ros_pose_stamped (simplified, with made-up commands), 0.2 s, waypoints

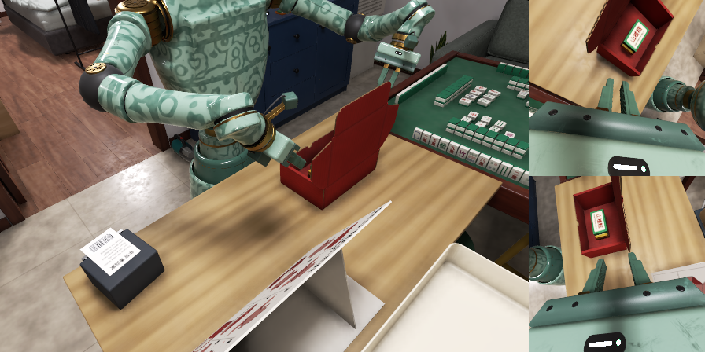R 586 -204 985, 3 64 -76, 100 -4 0, 40. L 548 202 973, 0 -51 -86, -93 -33 19, 14. Base. Camera 995 -633 1442, -58 49 -65, 68 73 -5
right_pose: {position: {x: 0.5861, y: -0.2044, z: 0.9854}, orientation: {x: -0.676, y: -0.651, z: -0.249, w: 0.237}}
right_gripper: {position: 0.0404}
left_pose: {position: {x: 0.5479, y: 0.2024, z: 0.9726}, orientation: {x: 0.801, y: -0.537, z: 0.149, w: 0.218}}
left_gripper: {position: 0.0136}
base: {forward: 0.0000, left: 0.0000, turn_left: 0.000}

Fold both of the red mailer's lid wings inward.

right_pose: {position: {x: 0.6083, y: -0.2015, z: 0.9870}, orientation: {x: -0.657, y: -0.649, z: -0.281, w: 0.261}}
left_pose: {position: {x: 0.5622, y: 0.2022, z: 0.9797}, orientation: {x: 0.754, y: -0.588, z: 0.179, w: 0.229}}
left_gripper: {position: 0.0096}
